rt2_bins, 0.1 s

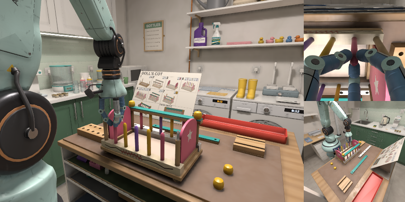R 313 94 139, 0 -1 -100, 51 86 -1, 9, tips 0 -13 147, 10 6 148, -12 7 147. Base. Camera -90 -329 354, 81 54 -24, 55 -84 -1

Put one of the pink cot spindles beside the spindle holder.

0 128 128 128 128 128 128 255 128 130 126 126 127 126 130 127 126 128 128 128
